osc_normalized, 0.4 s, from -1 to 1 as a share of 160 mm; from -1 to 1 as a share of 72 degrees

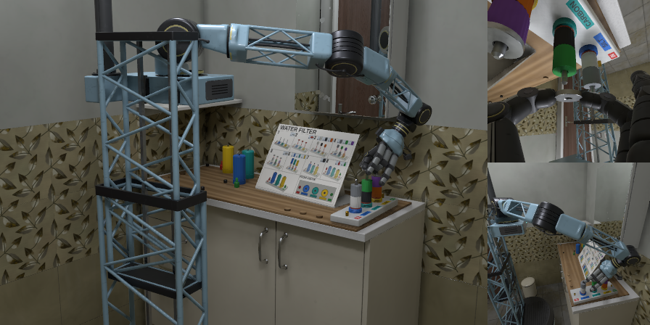R 596 -402 1031, -47 46 -76, -73 -68 5, 32, tips 0 -29 158, 30 100 175, 0 26 160, -30 94 176. Base. Camera -1356 -1179 1493, 81 54 -20, 56 -83 0

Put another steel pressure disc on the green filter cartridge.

[0.008, 0.003, -0.007, 0.000, 0.000, 0.000, 0.78, 0.000, -0.031, 0.012, 0.000, 0.000, 0.000, 0.000, 0.049, 0.024, 0.000, 0.000, 0.000, 0.000, 0.000, 0.000]
